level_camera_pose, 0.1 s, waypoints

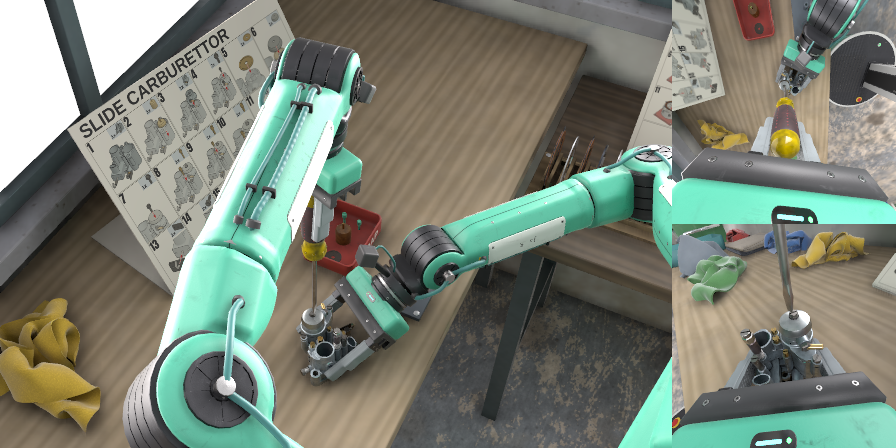R -30 1034 647, -77 47 -44, -49 0 87, 75. L -38 768 662, -8 99 -8, 69 0 -73, 31. Base. Camera 1053, -1 76 65, 100 1 0
R492758412423547456451500587075 L490692415492599492569500427031 B500500500

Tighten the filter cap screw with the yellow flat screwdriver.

R492759412423547457451499587065 L490692415498599490599500484000 B500501500
